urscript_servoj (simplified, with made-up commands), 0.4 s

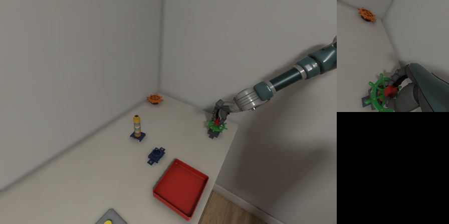R joints 53 115 -95 117 -143 51 -69, 241 -591 86, 0 0 -100, 27 -96 0, 22, tips 16 27 124, 24 64 125, 6 65 125, -10 43 56, -22 42 51. Torso joints 704. Base. Camera 490 15 567, 1 -80 -60, -100 -6 7
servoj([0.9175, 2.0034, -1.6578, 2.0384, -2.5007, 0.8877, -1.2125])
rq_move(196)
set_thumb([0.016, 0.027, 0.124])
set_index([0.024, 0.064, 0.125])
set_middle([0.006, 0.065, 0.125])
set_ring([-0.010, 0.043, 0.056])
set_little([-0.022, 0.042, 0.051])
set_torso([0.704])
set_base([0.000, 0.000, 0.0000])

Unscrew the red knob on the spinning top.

servoj([0.9309, 1.9747, -1.6403, 2.0311, -2.4450, 0.9932, -1.1365])
rq_move(182)
set_thumb([0.016, 0.024, 0.124])
set_index([0.024, 0.067, 0.125])
set_middle([0.006, 0.068, 0.125])
set_ring([-0.010, 0.042, 0.056])
set_little([-0.021, 0.041, 0.051])
set_base([0.000, 0.000, 0.0001])
